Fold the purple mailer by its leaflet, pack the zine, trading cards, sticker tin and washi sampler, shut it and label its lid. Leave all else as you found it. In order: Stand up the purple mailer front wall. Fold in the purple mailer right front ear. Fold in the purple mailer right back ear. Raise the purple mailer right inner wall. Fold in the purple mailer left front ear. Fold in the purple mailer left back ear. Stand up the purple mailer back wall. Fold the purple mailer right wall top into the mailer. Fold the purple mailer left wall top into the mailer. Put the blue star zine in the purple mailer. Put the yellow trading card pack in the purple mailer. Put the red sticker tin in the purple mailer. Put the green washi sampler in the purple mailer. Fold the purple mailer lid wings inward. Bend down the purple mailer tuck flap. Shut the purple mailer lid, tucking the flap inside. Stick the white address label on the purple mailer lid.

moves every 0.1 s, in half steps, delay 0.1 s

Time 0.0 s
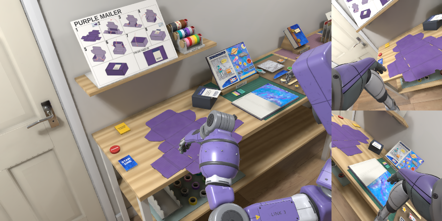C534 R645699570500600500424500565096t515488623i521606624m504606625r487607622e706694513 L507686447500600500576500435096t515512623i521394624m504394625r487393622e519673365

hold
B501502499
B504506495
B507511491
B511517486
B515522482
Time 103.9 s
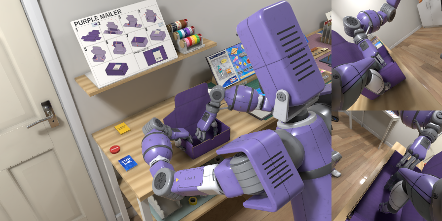C534 R525727516517598511418520447043t515517624i521574625m504576626r487576621e603683501 L494724497509600505415510448004t516454621i521436625m504435624r488435621e479686413

L509500505489500517500
Li499514495
Rm500500499
Ri500512500
Ri500511500 Lt502484493i500507498m500502500r500502499
Lt500499500i501500500m500500501r500499500
Ri500510500 Lt500501500i500499500m500499500
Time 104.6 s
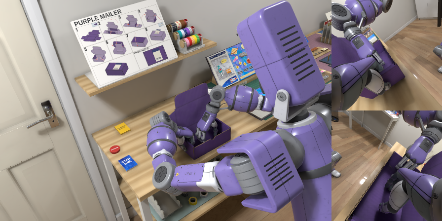C534 R525727516516598511417519447047t515517624i521581626m504577625r487576621e603683501 L495725498497600498414497448004t516455622i521436625m504435624r488436621e480683417

Ri500509500 Lt500501499i500498500m500498499r500498500
Ri500508500 Lt500500499i500498500m500497499r500497500
Ri500507501 Lt500500499i500497500m500497500r500497500
Ri500506501 Lt500514501i500491500m500491501r500492500
Lt499525501i500487500m500487501r500488501
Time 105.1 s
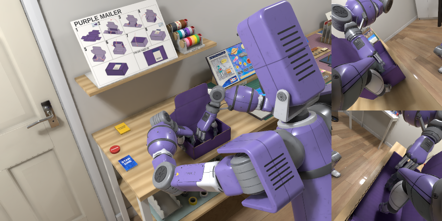C534 R525727516516598511417519447046t515517624i521580625m504577625r487576621e603683501 L495724498497600498415497448012t516460622i522433625m504432623r488433621e480683417

Ri501505500 Li500490500m500490501r500491501
Lt499511501i499497501m500496501r500497500
Ri501504500 Li499502501m500501501
Lm500503500
Ri500503501 L498488501497500499500i500501500
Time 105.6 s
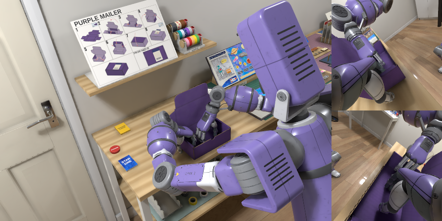C534 R525727516516598511417519447046t515517624i521579625m504577625r487576621e603683501 L495725498497600498415497448046t515483624i521422626m504421625r488423621e480683417

L499464503491500495500
Ri500502501 L500434504488500498500
L500414504490500506500
Ri501502501 L492424497489500515500
Ri501501501 L478458487487500522500
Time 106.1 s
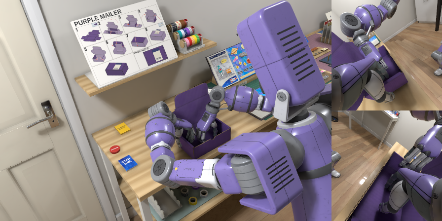C534 R525727516516598511417519447046t515517624i521579626m504577625r487576621e603683500 L495712498497600492415493448044t515482624i521424626m504424625r488423621e479677421

L473494487488498520500
L484516493
Ri500500501 L496524500
Ri500500501 L501526502
Ri501500500 L501528502i500499500
